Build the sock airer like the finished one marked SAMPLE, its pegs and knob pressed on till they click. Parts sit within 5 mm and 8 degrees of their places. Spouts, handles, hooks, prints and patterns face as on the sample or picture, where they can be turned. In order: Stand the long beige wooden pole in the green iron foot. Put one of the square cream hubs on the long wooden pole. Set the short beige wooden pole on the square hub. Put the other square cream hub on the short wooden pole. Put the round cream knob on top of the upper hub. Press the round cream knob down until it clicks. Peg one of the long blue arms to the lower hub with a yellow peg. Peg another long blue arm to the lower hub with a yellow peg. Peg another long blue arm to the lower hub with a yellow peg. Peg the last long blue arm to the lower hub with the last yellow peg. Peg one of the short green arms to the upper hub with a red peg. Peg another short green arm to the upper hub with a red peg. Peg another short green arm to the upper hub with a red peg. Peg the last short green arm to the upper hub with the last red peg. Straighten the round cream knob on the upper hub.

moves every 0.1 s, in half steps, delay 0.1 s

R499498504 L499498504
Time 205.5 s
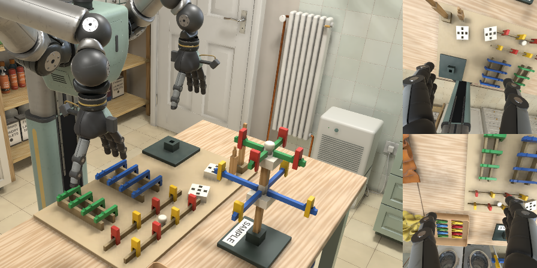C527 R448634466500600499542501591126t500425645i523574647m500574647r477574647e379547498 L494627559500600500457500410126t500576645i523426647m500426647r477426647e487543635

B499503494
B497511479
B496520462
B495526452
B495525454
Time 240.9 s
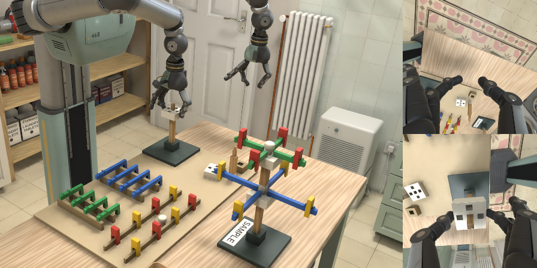C527 R484655593500600500419500558056t500463644i523579645m500537646r477579645e448551536 L554640627498600498597502474029t500525644i523401632m500478646r477401632e525548692

R497458501t500489500i500514492m500510500r500514492 L466524380498442503500e514522401
R497440501t500490501i500514492m500509500r500514492 L467524381497442505500i500499499e508526399
R493434495i500513491r500513491 L467522378497440505500r500496496
R473470469i500511492r500511492 L467522378497442505500
R451514440i500509493r500509493e461502444 L467524378499442504500
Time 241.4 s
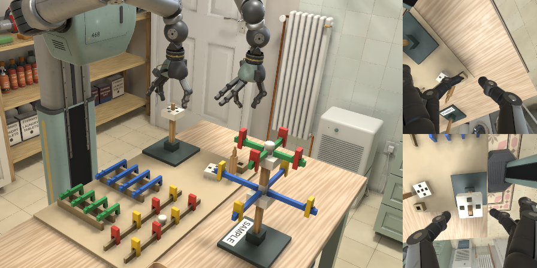C527 R484644592500600500418500558076t500453645i523593636m500546646r477593636e445544536 L546647594495600495596506528032t500526645i523397629m500476646r477400632e528554665

R438540421e452516431 L469524379499442504500
R432544415e446524427 L467524378498444506500
R430546414e440528425 L469524389498448506500
R429546415500502500500e433530428 L472526406498452506500
R431544419e429530434 L482532442499470502500
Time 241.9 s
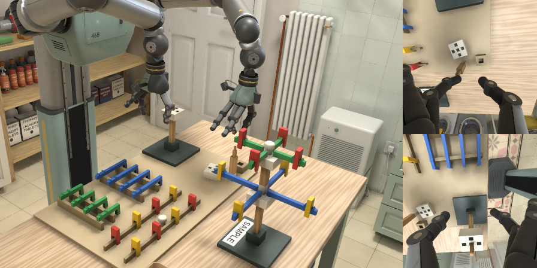C527 R468653572500600500419500558078t500452645i523602630m500547646r477602630e431548517 L538654560493599491567511573032t500526645i523397629m500476646r477400632e521565636

R432544419e422532437 L491536474500486500500
R434544419e417532444 L498522496
R433546418
R433546418500502500500e402548452
R433544418e391560454
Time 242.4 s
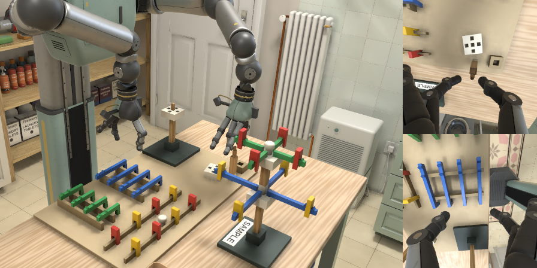C527 R448667546500600500419500559078t500452645i523602630m500547646r477602630e403559498 L535661552492599491555512582032t500526645i523397629m500476646r477400632e516571627

R434544419e390558466
R441540426e397556478
R455530445e419544488
R472518466
R486508485 L501500506
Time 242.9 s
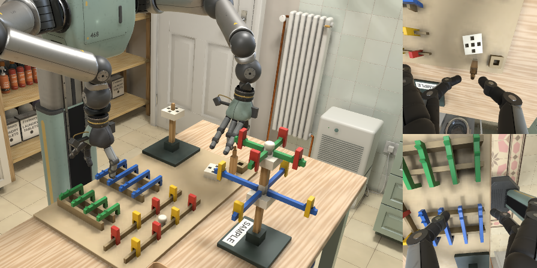C527 R433678527500600501420500559078t500452645i523602630m500547646r477602630e377572492 L535661551493599490556512582032t500526645i523397629m500476646r477400632e516571627

hold
R501498503
hold
hold
hold
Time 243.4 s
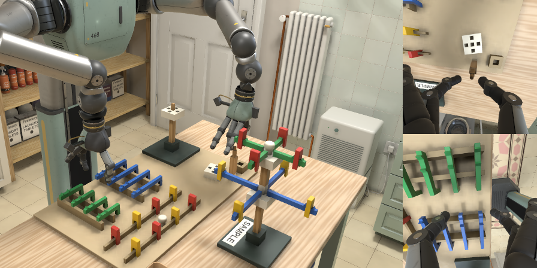C527 R432678525500600500420500559078t500452645i523602630m500547646r477602630e377572492 L535661552492599490556512582032t500526645i523397629m500476646r477400632e516571627

L498498506
R502496504 L500498507
hold
R502498504
hold
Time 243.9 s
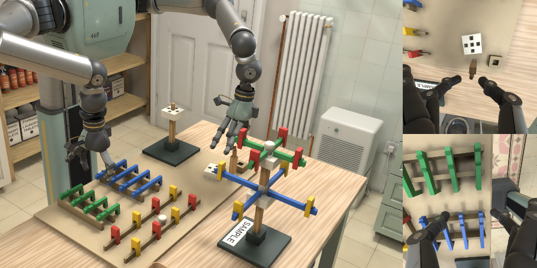C527 R432678525500600500420500560078t500452645i523602630m500547646r477602630e377572492 L535661552493599490556512582032t500526645i523397629m500476646r477400632e516571627

hold
R498498503t500503500m500496500 L498510506497500501500t500497500m500503500r500497497
Rt500507500m500492500 L497522508497502501500t500496500m500504500
Rt500510500m500489500 L499528509t500496500
Rt500510500m500488500 L500526507t500496499m500505499r500497497
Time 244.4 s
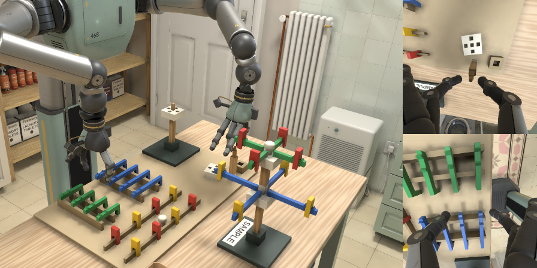C527 R432678526500600500420500560073t500454645i523602630m500544646r477602630e377572492 L535664552492599489556513582028t500524645i523397629m500478646r477400632e517572628

Rt500510500m500488500 L499522504t500482494i500504504m500526489r500499499
Rt500510500m500488500 L499516502t500498500i500501500m500501500r500497497
Rt500511500m500495500 L498510503t500489497i500502502m500514495r500498498
Rt500505500m500495500 Lt500506503i500498498m500489505r500496496
Rt500505500m500497500 Lt500506502
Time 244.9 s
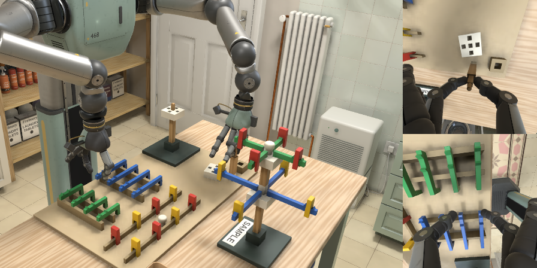C527 R432678526500600500420500560043t500467645i523602630m500528646r477602630e377572492 L535669552492599489556513582009t500515643i523399631m500489644r477402633e517576628

Rt500505499m500493499 Lt500508503m500489504r500496496
Rt500520493i500496503m500472489r500496503 Lt500503501i500497498m500496501
Rt500503500i500501499m500500501r500501499 Lm500500499
Li500498498r500493494
Rm500514505
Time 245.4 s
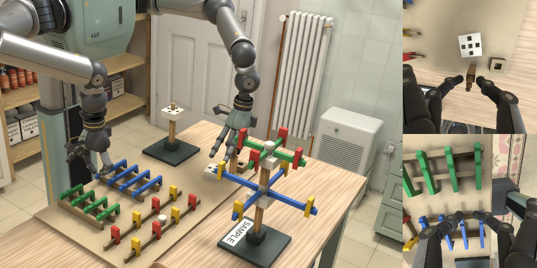C527 R432678526500600500420500560012t500481642i523600631m500510642r477600631e377572492 L535669553492599489556513582023t500521645i523398630m500480647r477402633e517576628

Rt500496501i500501499r500501499 Lr500496496
hold
hold
Lt500495499m500503500
Lt500494499m500504500
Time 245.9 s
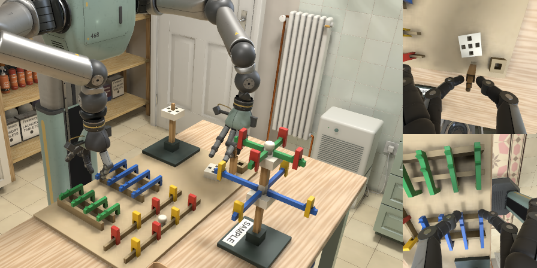C527 R432678526500600500420500560032t500474645i523602629m500524647r477602629e377572492 L535669553492599489556513582022t500521645i523397629m500481646r477401632e517576628

Lt500494500
Lt500495500m500504500
Lt500495500m500504500
Lt500495500m500504500
Lt500495500m500504500
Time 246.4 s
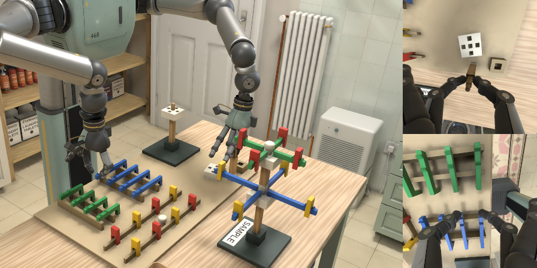C527 R432678526500600500420500560032t500474645i523603629m500524647r477603629e377572492 L535669553492599489556513582009t500513645i523397629m500487646r477402633e517576628

Lt500493497i500501501m500511496
Lt500477486i500505504m500535477r500498499
Lt500464473i500506505m500550455r500502501
R501506503 L499494502t500461469i500506505m500553447r500505504
R501520503 L499484502i500506505r500506505
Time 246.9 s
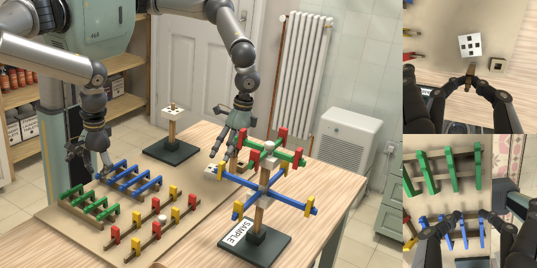C527 R432679526500600500420500560032t500474645i523603629m500524647r477603629e377572492 L535669553492599489556513582002t500509643i523403634m500489645r477404634e517576628

R501530506498502499500 L499474504i500506505r500507505
R505532511e516530499 L499466504t500463471i500507505
R508522517500500500500e520528499 L485452514i500507504
R508508520e522514500 L460436533
R511500522 L442424550i500505503m500553447r500497498e524440560
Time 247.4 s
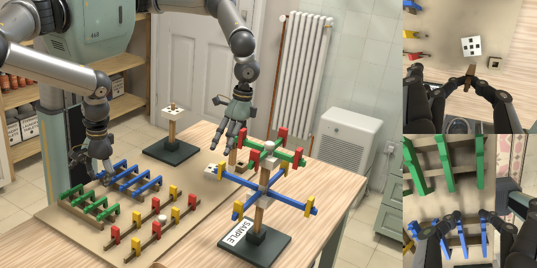C527 R434686528500600500420500560032t500474645i523603629m500524647r477603629e380577492 L533660554492599489556513582002t500509643i523412640m500489645r477415642e518571630

R512498525 L432414558i500507504e519432564
R511496522 L428410560e508424559
R511498520 L426412559e500424553
R507492512 L426412559e491418552
R500480500 L426414559e489430551
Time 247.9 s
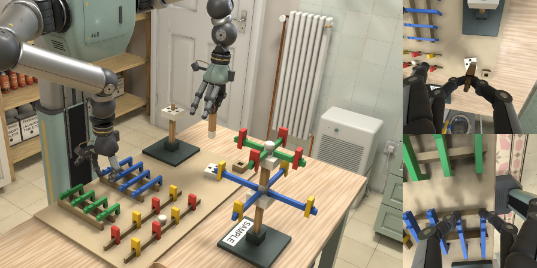C527 R437685533500600500420500560032t500474645i523603629m500524647r477603629e387578493 L513635570493599489556513582002t500509643i523419644m500489645r477414642e522548651

R496470495 L423414559e482430551
R495466497 L419418561e479434551
R503472492 L417436565e485454548
R517484478 L414456570501498503500e493474546
R539496457 L426484559e499490533
